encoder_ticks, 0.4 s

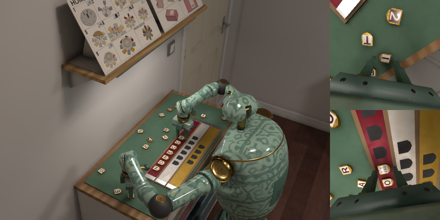R joints 111 24 -95 105 128 -104 17, 482 -68 42, 0 -1 -100, -99 -10 0, 43. L joints 130 79 -116 111 129 -108 110, 451 422 46, -1 0 -100, -70 71 1, 51. Torso joints 208. Base. Camera -316 1269 1407, 45 -65 -61, -81 -59 3
3313,2326,962,3243,3505,861,2242,43,3531,2950,733,3311,3514,822,3295,51,208,0,0,2048

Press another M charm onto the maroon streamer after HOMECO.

3314,2327,962,3242,3505,861,2241,9,3531,2950,733,3311,3514,822,3295,51,208,0,0,2048
